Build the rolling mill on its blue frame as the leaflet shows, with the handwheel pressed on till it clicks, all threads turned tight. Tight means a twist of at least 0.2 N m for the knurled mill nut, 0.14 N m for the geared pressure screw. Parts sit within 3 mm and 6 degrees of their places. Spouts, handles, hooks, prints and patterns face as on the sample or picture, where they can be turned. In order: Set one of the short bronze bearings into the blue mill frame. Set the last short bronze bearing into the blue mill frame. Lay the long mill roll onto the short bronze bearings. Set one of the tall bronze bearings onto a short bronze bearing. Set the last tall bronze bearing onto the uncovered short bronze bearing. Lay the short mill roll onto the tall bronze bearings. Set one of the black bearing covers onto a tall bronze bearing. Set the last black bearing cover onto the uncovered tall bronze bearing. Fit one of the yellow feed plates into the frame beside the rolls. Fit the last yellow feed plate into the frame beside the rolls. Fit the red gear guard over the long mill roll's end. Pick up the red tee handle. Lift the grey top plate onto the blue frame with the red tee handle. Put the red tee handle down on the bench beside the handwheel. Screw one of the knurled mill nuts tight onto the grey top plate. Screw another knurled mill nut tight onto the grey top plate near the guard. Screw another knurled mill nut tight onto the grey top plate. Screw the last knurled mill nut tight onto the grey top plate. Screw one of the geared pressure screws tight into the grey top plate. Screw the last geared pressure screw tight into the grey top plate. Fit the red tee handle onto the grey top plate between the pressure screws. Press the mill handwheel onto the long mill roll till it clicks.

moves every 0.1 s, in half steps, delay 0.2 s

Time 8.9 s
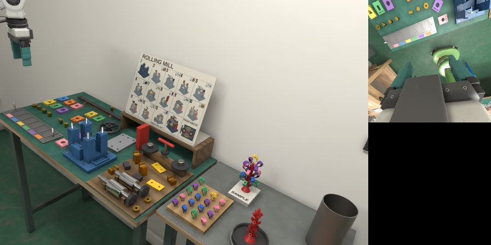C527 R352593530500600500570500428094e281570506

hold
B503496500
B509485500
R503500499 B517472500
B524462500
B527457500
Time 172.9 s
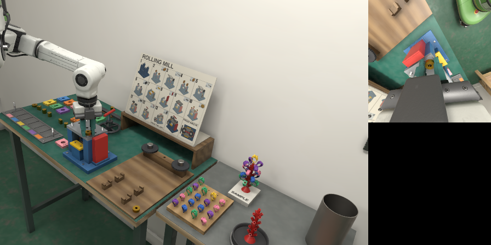C527 R425646493498600502404499473023e349568517

R500502500498606503510e509486505
R500500500498568503500
hold
R500500500502504501500
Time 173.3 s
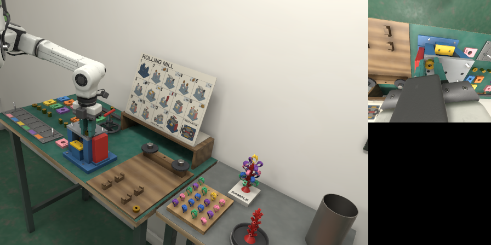C527 R425646493499600501410498543023e350566518

R498500499502500501500
hold
R500500500500492500500
R500500500500456500500
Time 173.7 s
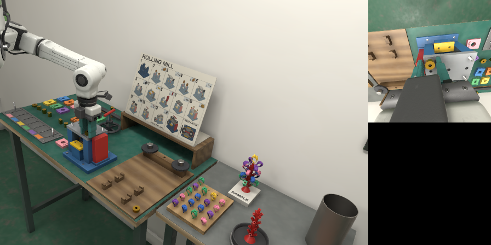C527 R425646493498600502415497553033e350565518

R500500500503416499500
R500500500504398498500
R500500500504396498500
R500500500501394498500
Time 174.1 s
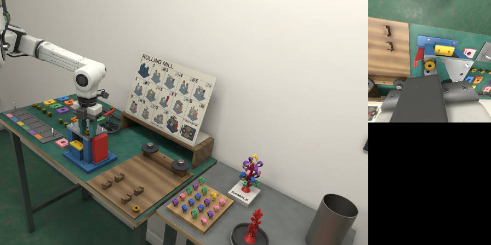C527 R425646493498600502401497514033e349571516

R500500500501394498500
R501498498503394499500
R499498497503394499500
R500500500504394498500
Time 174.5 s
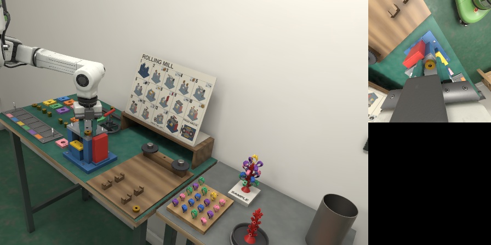C527 R425646493498600501414499449033e346579514

R500500500504394498500e496544479
R500500500503394499500
R500500500503394499500e499530486
R498500499503394499500e501518491
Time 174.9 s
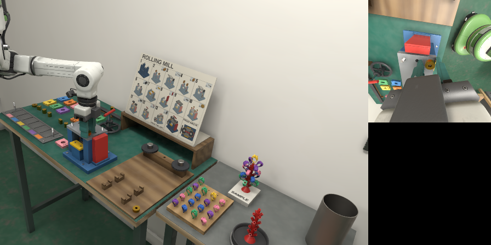C527 R425646493498600502476501403033e345589509

R498500499503394499500e498502499
R501500498502394497500e498502499
R500498500502396497500e501500498
R500498500504394498500e500492504
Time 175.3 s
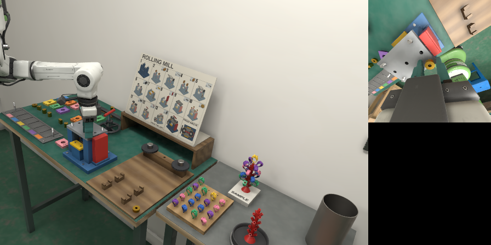C527 R424646493497600502552503415033e345594507

R500500500503394499500e501496503
R500500500501394498500e500500500
R500500500502394497500e498500499
R500500500504394498500e499504497
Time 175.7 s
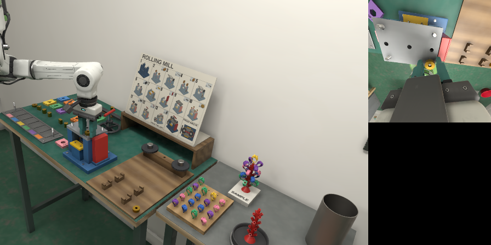C527 R425646493497600502597503476033e345593507

R500500500503394499500e502500501
R500498500501394498500e500512493
R500498500502402497500
R501500498501438498500
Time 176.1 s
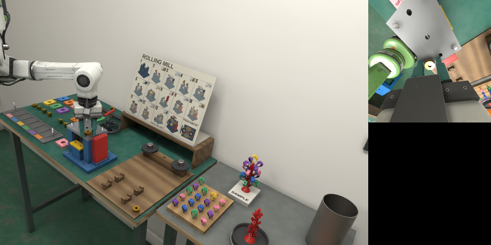C527 R425646493497600502586501552033e345593507

R499500497500476500500
R500500500
R500500500502502501467
hold
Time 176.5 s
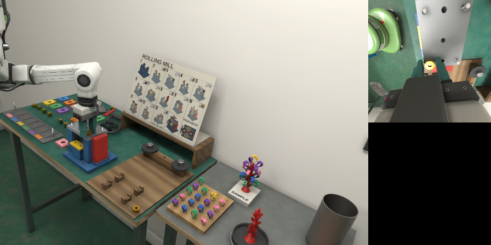C527 R425646493498600501552500585033e345599504

R500498500500500500500
hold
hold
hold
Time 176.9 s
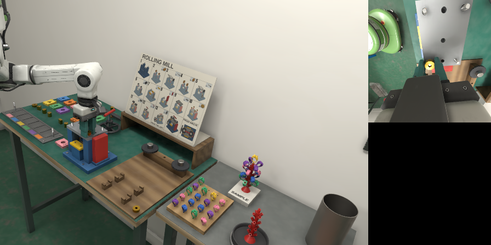C527 R425646493497600502553500585023e345599504

R500500500500508500500
R500500500500546500500e499470518
R500500500497588501500
R500500500496610502500
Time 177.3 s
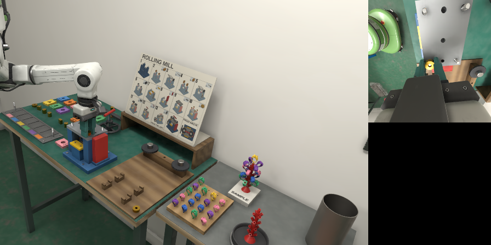C527 R425646493498600502558500582023e345596505

R500500500498614503500e507442530
R500500500498614503500
R500500500498614503500
R500500500498612503500e513444524
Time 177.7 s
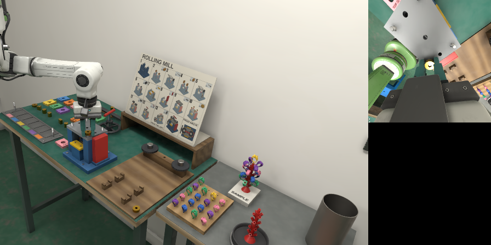C527 R425646493499600502596501526023e345587510

R500500500498612503500
R500500500500614504500
R500500500500614504500
R500500500498614503500e520452517
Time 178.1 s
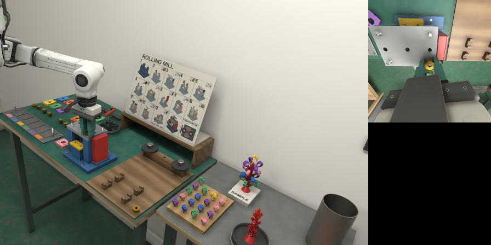C527 R425646493499600501584502446023e346576515

R500500500498612503500e513472510
R500500500499612502500e505490503
R500500500499614502500e500500500
R500500500496614502500e500500500
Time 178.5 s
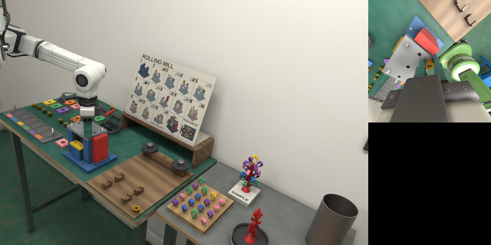C527 R425646493498600501516502401023e350568518

R500500500496612502500e503492502
R500500500496612502500e502498501
R500500500498614503500e502500501
R500500500498614503500e498508499
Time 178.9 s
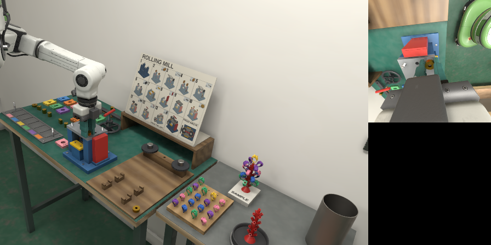C527 R425646493498600502430500429023e350567518

R501500498496614502500e502500501
R501500498496612502500e497502501
R500500500498606503511
R500500500499568502500
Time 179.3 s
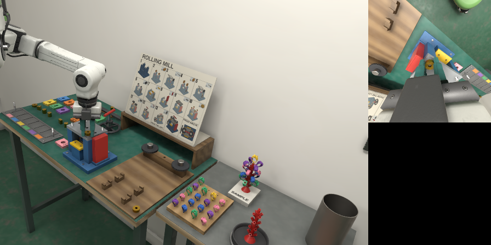C527 R425647493498600502400498494022e350568518

hold
hold
hold
hold
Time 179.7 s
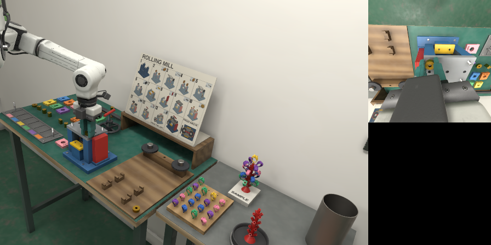C527 R425647493498600502410498543025e350566518

hold
hold
R500498500500458500500
R500498500503414499500
R498500499503396499500
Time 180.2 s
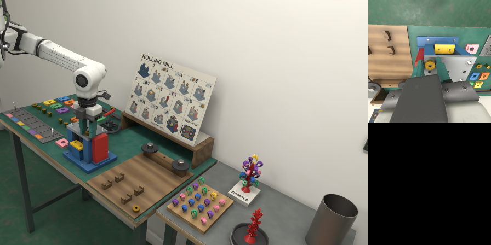C527 R425647493498600502408497540033e350567518

R499500497504394498500
R500500500504394498500
R500500500503394499500
R500500500501394498500
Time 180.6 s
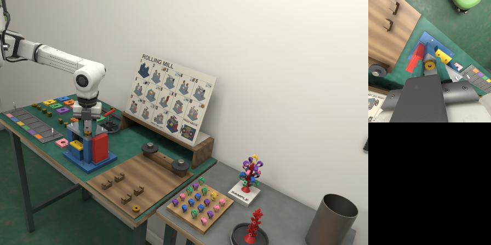C527 R425646493498600502406499466033e347576515

R500500500504394498500
R500498500504394498500
R501500498503394499500
R498500499501394498500
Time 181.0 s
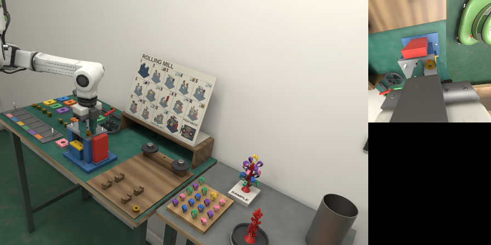C527 R425647493498600502449500414033e345584511

R500500500503394499500e499520490
R500500500503394499500e501504498
R500500500504394498500e500500500
R500500500502394497500e497498501
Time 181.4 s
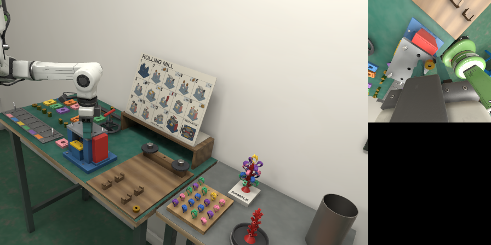C527 R425647493498600501525502403033e345593507

R500498500501394498500e501504498
R500498500503394499500e502502501
R501500498503394499500e501504498
R500500500504394498500e498502499
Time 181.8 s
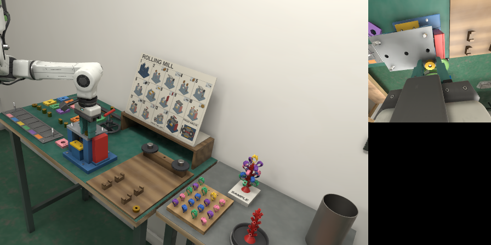C527 R425647493498600501586503449033e345594507

R500500500502394497500e498500499
R500498500502394497500e500498500
R500498500503394499500e501496503
R498500499503394499500e501516491
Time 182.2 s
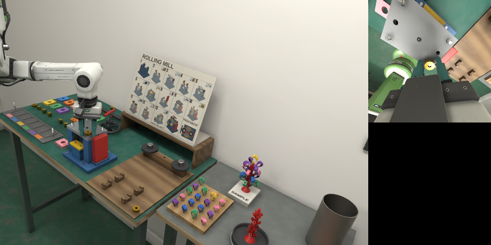C527 R425647493498600502597502525033e345594507

R498500499501402498500
R501500498501438498500
hold
hold
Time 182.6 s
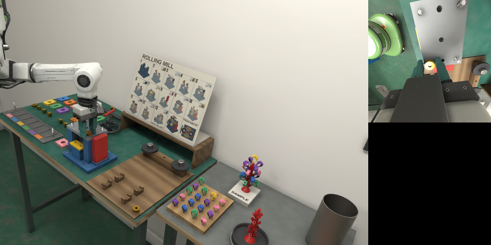C527 R424646493498600501552500585033e345598505

R500498500500500500467
hold
hold
hold
hold
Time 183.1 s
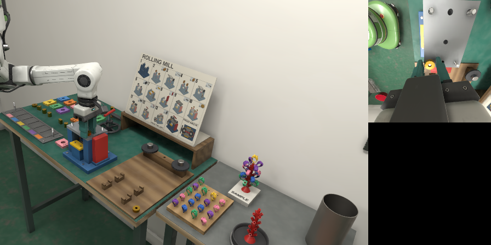C527 R425646493498600501543500590033e345599504

hold
R500500500500508500500
R500500500500546500500e499470518
R500500500499588502500
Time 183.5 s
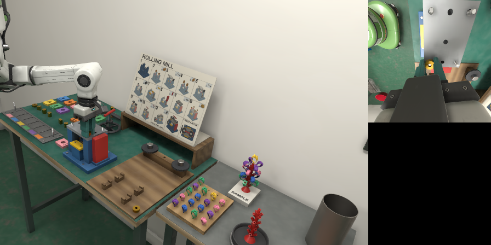C527 R425646493498600501544500590022e345599504

R500500500499610502500
R500500500496614502500e504442528
R500500500497614505500
R500500500497612505500
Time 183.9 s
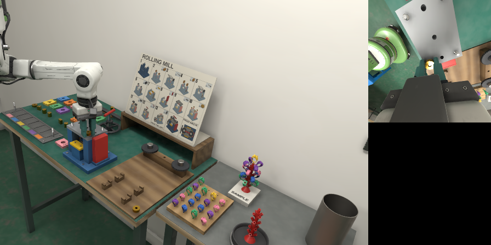C527 R425646493498600502584500555022e344591508

R500500500498612503500e513446524
R500500500498614503500
R500500500497614505500
R500500500497612505500e519454519
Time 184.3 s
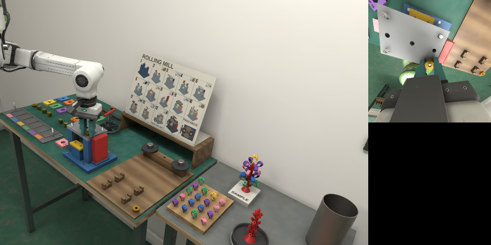C527 R425646493499600502597502475022e346580513

R500500500498612503500
R500500500498614503500
R500500500498614503500e510484506
R500500500498612503500e508496502
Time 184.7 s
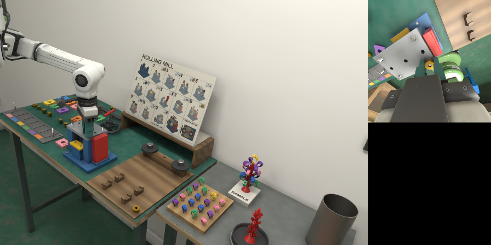C527 R424647493498600501536502407022e349568517

R500500500498612503500e503506499
R501500498498614503500e501498503
R501500498496614502500e500504500
R501500498496614502500e502498501
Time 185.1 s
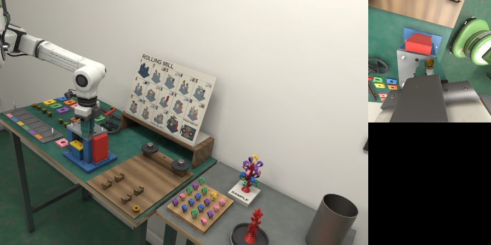C527 R424647493498600502455501411022e350568518

R501500498496612502500e498504499
R501500498496612502500
R501500498495614504500e502502501
R500500500497614505500
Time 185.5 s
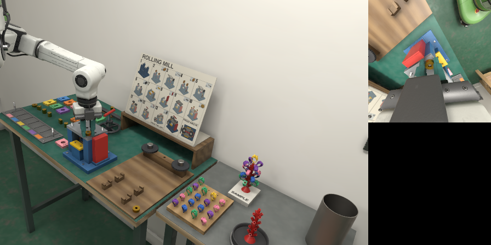C527 R425647493498600502407499463022e350568518

R500500500497612505500e503510499
R500500500498606503511
R500500500498568503500
hold
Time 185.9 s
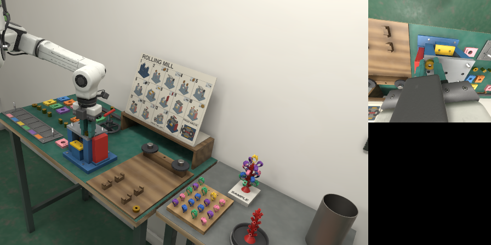C527 R425647493498600502411498545022e350567518

hold
hold
hold
R498500499500492500500
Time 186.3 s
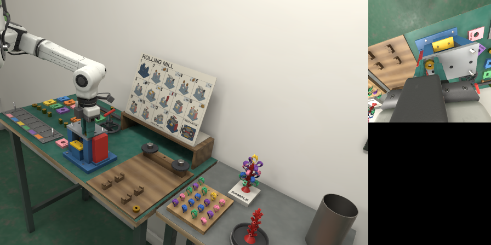C527 R425647493498600502428497569032e351566518

R498500499501456498500
R498500499503418499500
R500498500503398499500
R500498500503394499500
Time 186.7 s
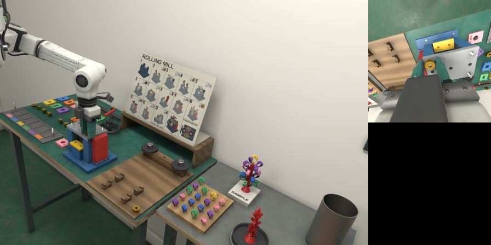C527 R424647493498600502415497552033e349570517

R500500500504394498500
R500500500504394498500
R501500498501394498500
R500500500501394498500
